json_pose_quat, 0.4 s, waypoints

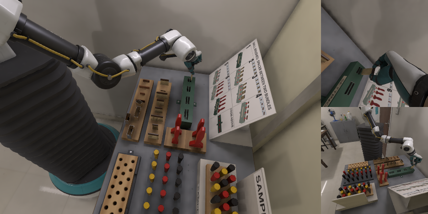R 613 -366 100, 21 -31 -93, 82 57 0, 9, tips 14 31 124, 16 65 125, 7 45 62, -10 43 56, -22 42 51. Base. Camera 14 -706 704, 43 39 -81, 70 -71 3
{"arm": {"position": [0.613, -0.366, 0.100], "rotation": [0.169, 0.453, 0.871, -0.088], "gripper": 0.009, "thumb": [0.014, 0.031, 0.124], "index": [0.016, 0.065, 0.125], "middle": [0.007, 0.045, 0.062], "ring": [-0.010, 0.043, 0.056], "little": [-0.022, 0.042, 0.051]}, "base": [0.000, 0.000, 0.000]}

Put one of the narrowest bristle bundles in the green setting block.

{"arm": {"position": [0.611, -0.365, 0.091], "rotation": [0.182, 0.459, 0.866, -0.075], "gripper": 0.000, "thumb": [0.017, 0.052, 0.117], "index": [0.019, 0.043, 0.117], "ring": [-0.010, 0.043, 0.055], "little": [-0.021, 0.041, 0.051]}}
